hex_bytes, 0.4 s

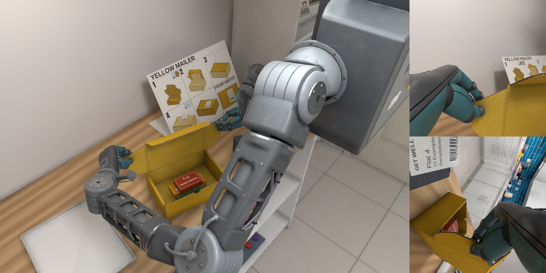R 46 747 863, -88 39 -26, 35 18 -92, 0, tips 15 38 124, 22 51 125, 4 50 125, -12 46 121. L -242 743 707, 34 70 63, 52 42 -74, 0, tips 16 -41 124, 24 -55 126, 4 -54 124, -13 -48 122. Base. Camera 1794, -1 68 74, 100 1 0

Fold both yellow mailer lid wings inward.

7DD89E818B4A7CF921FFF8008008008008008008008008008008008008368A07DAAA17CE576FFF80080080080080080080880F7FE800800800800800800
